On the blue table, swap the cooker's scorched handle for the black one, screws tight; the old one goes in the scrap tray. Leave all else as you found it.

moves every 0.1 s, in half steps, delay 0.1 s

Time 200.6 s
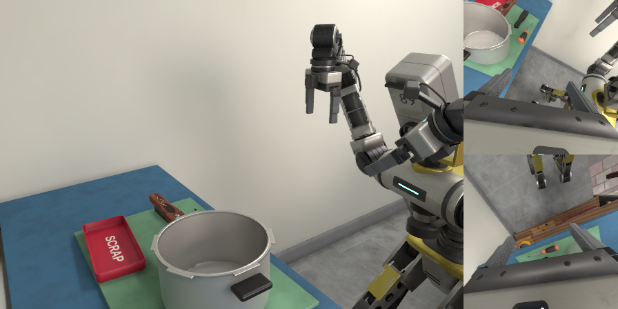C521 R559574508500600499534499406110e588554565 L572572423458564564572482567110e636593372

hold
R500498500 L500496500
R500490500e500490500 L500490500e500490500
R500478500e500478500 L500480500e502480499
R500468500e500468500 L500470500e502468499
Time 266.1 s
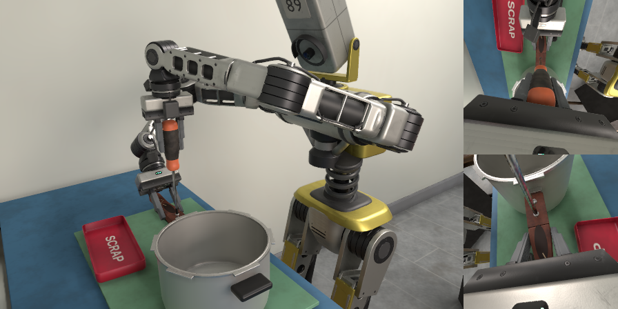C521 R455626468538571441416500446040e458562564 L460578461499600500588500548035e522537425

L501502502500380500500
L501502502500382500500
L501502502500382500500
L500502500499382498500
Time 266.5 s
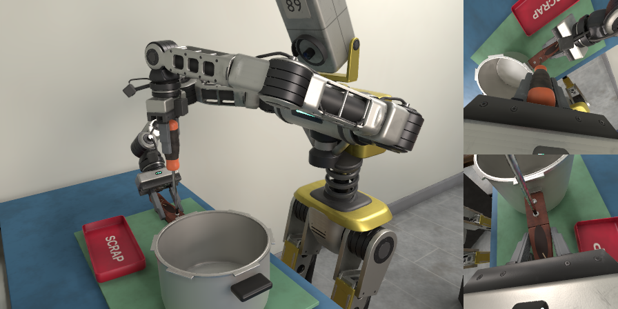C521 R455626468538571441416500446040e458562564 L460578461499600500519500598035e522534426

L500502500500382500500
L500502500500382500500
L500502500500380500500
L500502500500380500500
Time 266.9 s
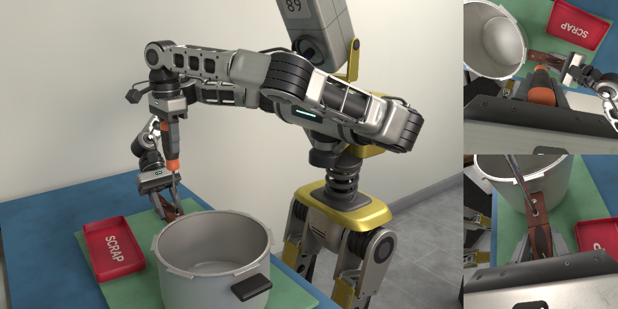C521 R455626468538571441416500446040e458562564 L460578461500600500437500577035e523532427

L500502500500382500500e507482510
L500502500500382500500
L500502500500382500500
L500502500500382500500
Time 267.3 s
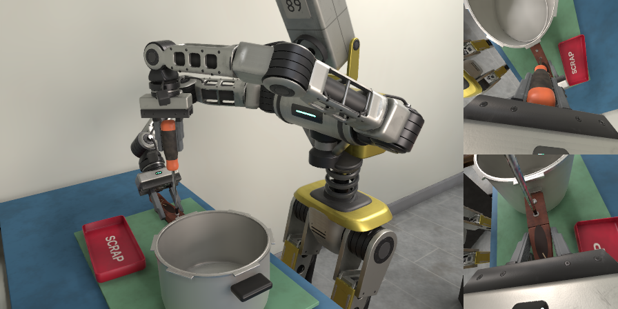C521 R455626468538571441416500446040e458562564 L460578461500600500400500500035e524528429

L500502500500388500500
L500502500500430500500
L500502500500474500500
hold
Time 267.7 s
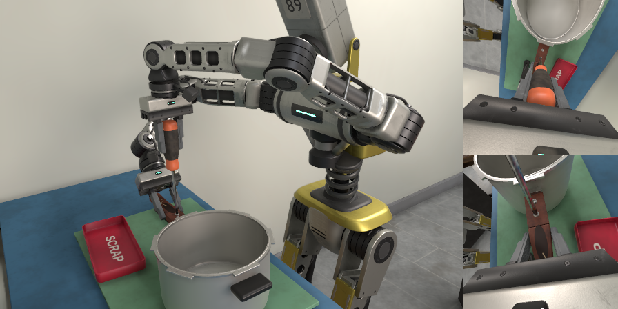C521 R455626468538571441416500446040e458562564 L460578461500600500420500441035e525526431

hold
L500494500
L502486499500510500500
L504486499500548500500
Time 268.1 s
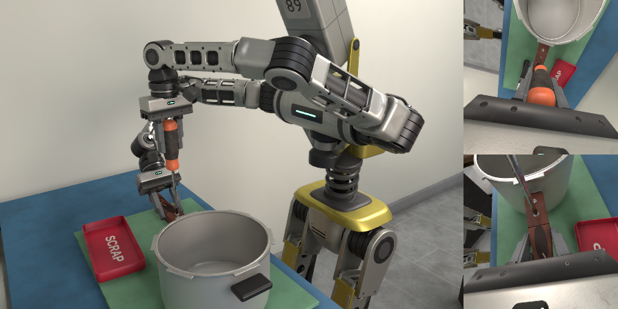C521 R455626468538571441416500446040e458562564 L460577461500600500420500440035e525526431

L503492497500590500500
L505498495500610500500
L505500495500612500500
L505498495500612500500
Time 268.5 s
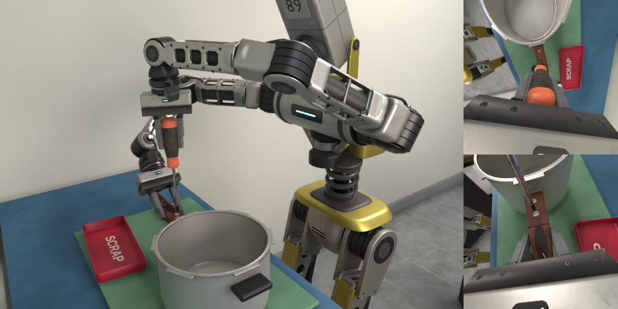C521 R455626468538571441416500446040e458562564 L461576460500600500400500501035e525527429

L505498495500614500500
L505500495500614500500
L507500494500614500500
L507498494500612500500
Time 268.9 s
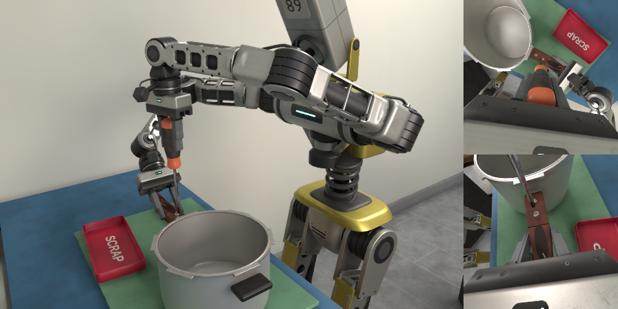C521 R455626468538571441416500446040e458562564 L462576459500600500434501575035e525530426

L505498495500612500500
L505500495500614500500
L505500495500614500500e499506490
L507498494500614500500
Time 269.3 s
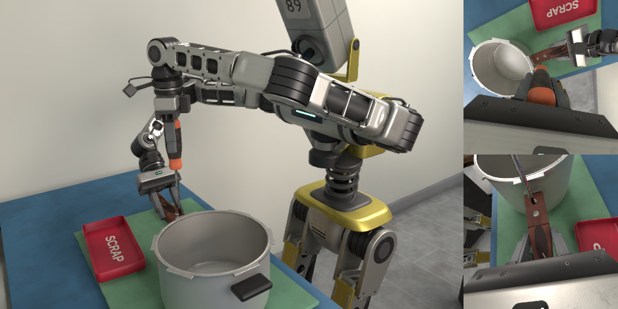C521 R455626468538571441416500446040e458562564 L463576458500600500512500599035e524533423

L507498494500614500500
L505500495502614499500
L504500493500612500500
L504500493500612500500
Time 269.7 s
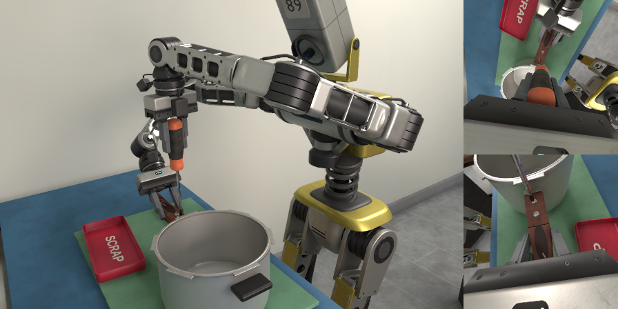C521 R455626468538571441416500446040e458561564 L464576456500600500582500557035e524535420

L505498495500614500500
L505498495500614500500
L505500495500606500500
L503506495500568500500
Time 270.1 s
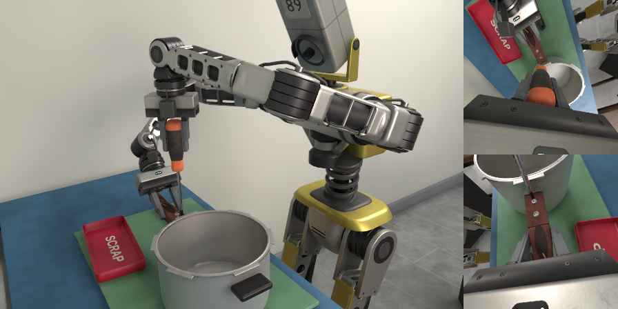C521 R455626468538571441416500446040e458561564 L464576455500600500597500478035e524538418

L502512499
L500516500
L500514500500492500500
L502508499500452500500
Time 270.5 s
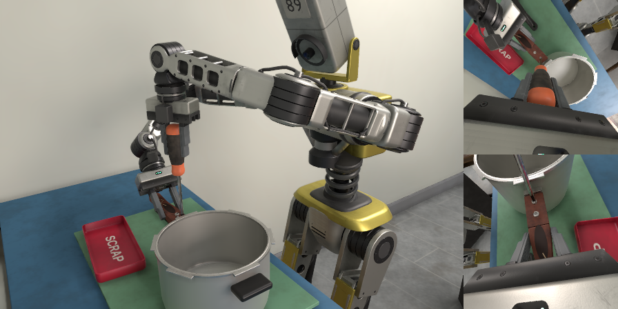C521 R455626468538571441416500446040e458561564 L464578455500600501591500459035e524540417

L502504501498408501500
L501504502500384500500e505484503
L500506500499380498500
L500506500499380498500
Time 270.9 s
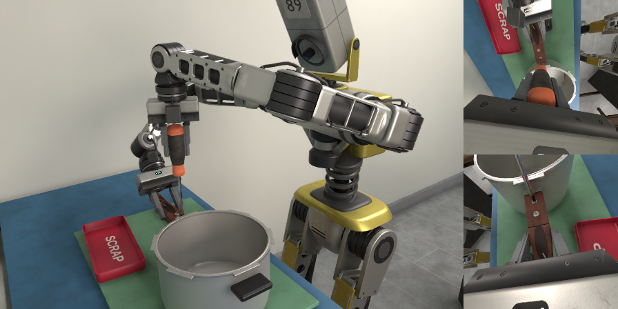C521 R455626468538571441416500446040e458562564 L465579455500600500597500524035e525538417

L501502502500380500500
L502504501498380501500
L501504502500380500500
L500502500499380498500
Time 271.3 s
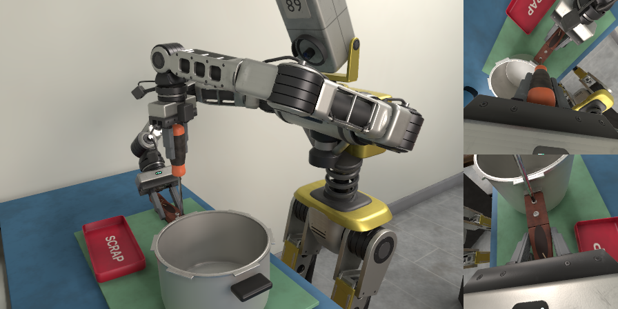C521 R455626468538571441416500446040e458561564 L465579455499600500544500590035e526535417

L500502500499380498500
L500502500500380500500e507480509
L501504502500380500500
L501504502499382498500
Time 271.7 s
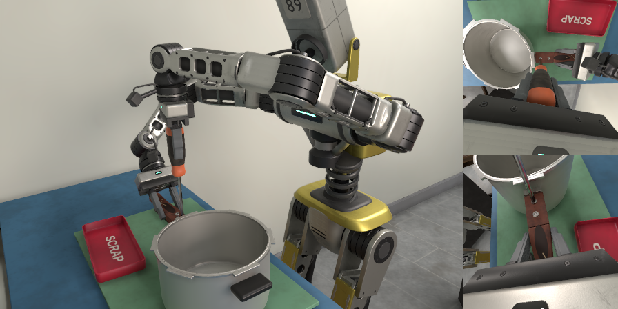C521 R455626468538571441416500446040e458561564 L464579455500600500458500591035e527532419

L500504500499382498500
L500504500500380500500
L500502500500380500500
L501504502500382500500
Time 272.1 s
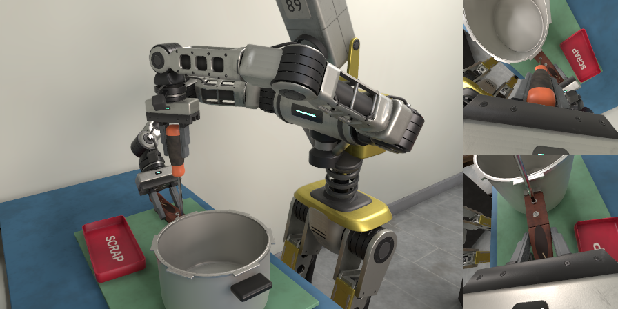C521 R455626468538571441416500446040e458561564 L464579455500600500403500525035e528529421

L501504502500382500500
L501504502500382500500
L500502500500390500500e506480515
L500502500500430500500
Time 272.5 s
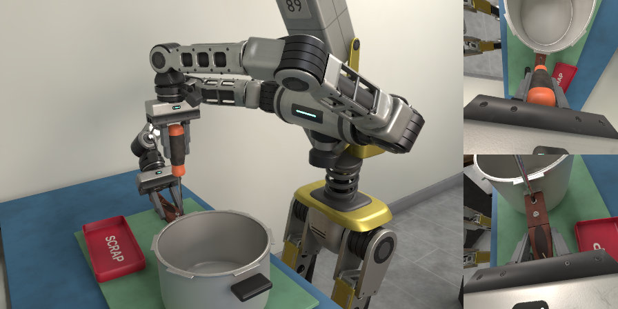C521 R455626468538571441416500446040e458561564 L464579455500600500418500443035e529525423

L500504500500474500500
hold
hold
L500496500
L501490502500510500500
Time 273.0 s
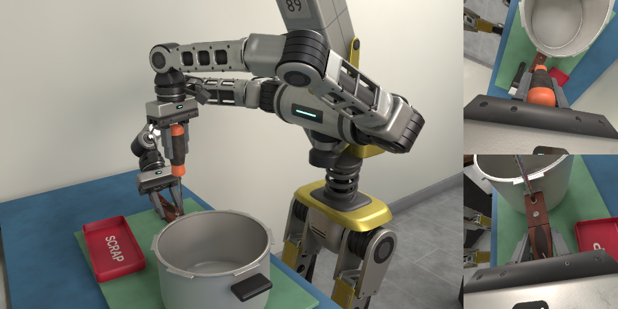C521 R455626468538571441416500446040e458561564 L464579455500600500432500427035e530523424

L501488502500550500500
L501492502500594500500
L500498500500614500500
L500500500500618500500
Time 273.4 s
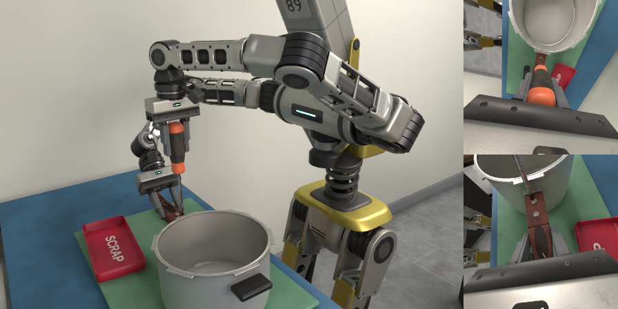C521 R455626468538571441416500446040e458561564 L465577455500600500411500455035e529524423

L500500500500618500500
L501500502500618500500
L502498501500618500500
L502498499500618500500
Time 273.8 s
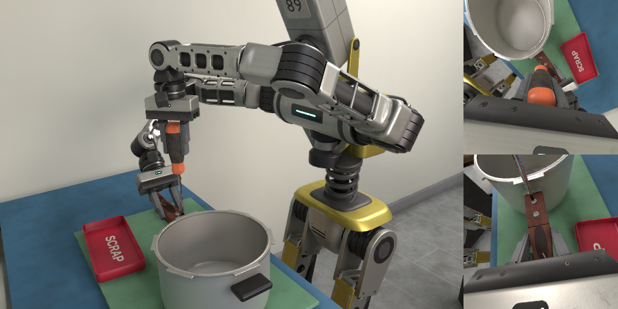C521 R455626468538571441416500446040e458561564 L464577455500600500408500540035e527529421

L502500499500618500500
L500500500500618500500
L500500500500620500500e496510495
L500498500500620500500
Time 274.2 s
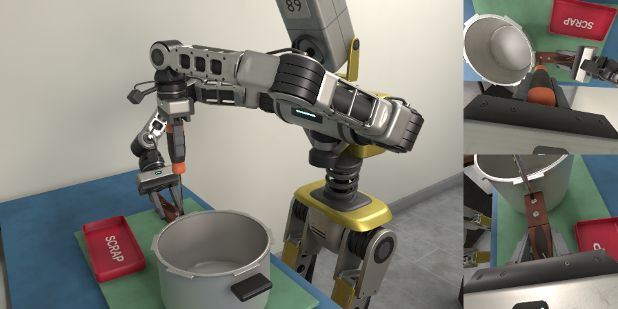C521 R455626468538571441416500446040e458561564 L465577455500600499472501596035e526532419

L502500501500618500500
L502500499500618500500
L500498500502618499500
L500498500502618499500
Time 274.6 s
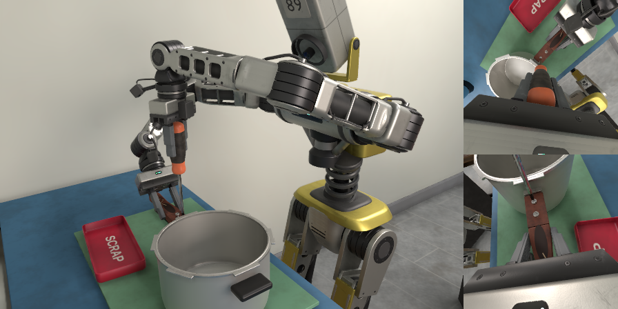C521 R455626468538571441416500446040e458561564 L465577455500600499556501583035e525535418

L500500500500620500500
L502500499500620500500
L502500499500618500500
L500498500500618500500
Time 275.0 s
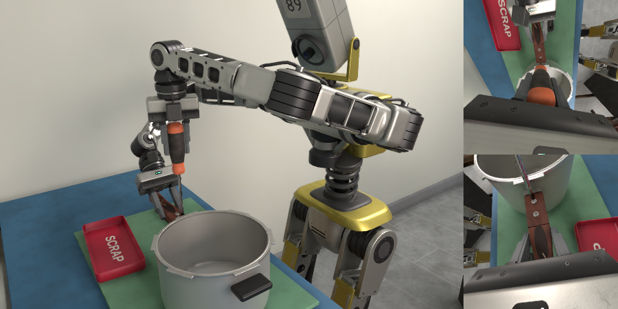C521 R455626468538571441416500446040e458561564 L465577455500600500600500509035e524538417

L500500500500618500500
L500500500500610500500
L500506500500570500500
L500512500500518500500
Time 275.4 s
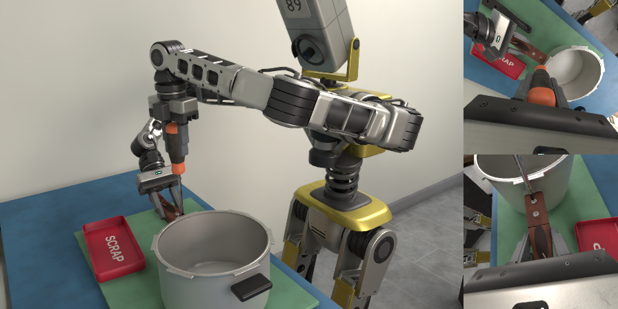C521 R455626468538571441416500446040e458561564 L465577455500600500573500431035e524541417

L500510500500456500500
L502502499500408500500e506488498
L500502500500386500500
L500502500500380500500
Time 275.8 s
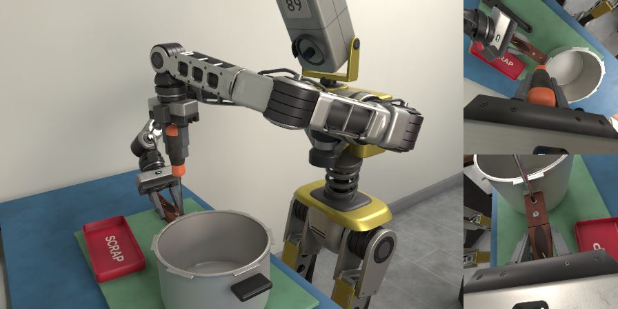C521 R455626468538571441416500446040e458561564 L465579455500600501586500449035e524540416

L500502500498380501500
L501502502498380501500
L500502500500382500500
L500502500500382500500
